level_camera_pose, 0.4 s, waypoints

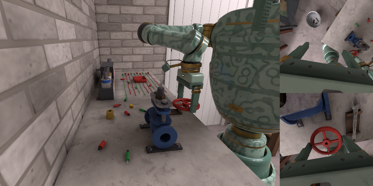R 173 227 503, -1 100 0, -15 0 99, 99. L 198 -22 174, 0 100 0, -48 0 87, 110. Base. Camera 334, 0 35 94, 100 0 0
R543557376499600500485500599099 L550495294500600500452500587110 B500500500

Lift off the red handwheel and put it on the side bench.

R544578376499600500484500599088 L549495293
